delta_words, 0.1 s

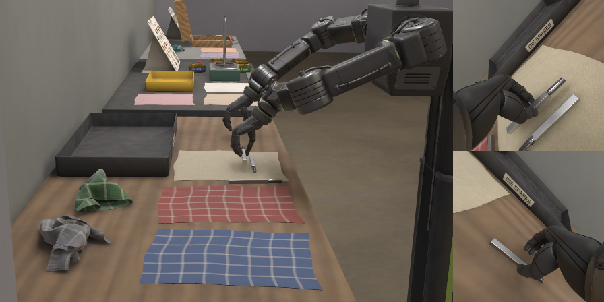R 42 528 2158, 0 100 0, -100 0 -5, 28, tips 12 19 104, 18 60 106, 3 60 105, -11 60 102, -23 62 92. L 57 527 1847, 0 100 0, 100 0 -7, 6, tips 13 -28 104, 18 -47 106, 4 -47 105, -10 -46 102, -23 -43 92. Base. Camera 570, 0 27 96, 100 -1 0

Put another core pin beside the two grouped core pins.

R right 1 near 1 open 1t500500500i500500500m500500500r500500500l500500500 L up 1 close 6t504474488i498519491m500506497r500504498l500499500 B500500500
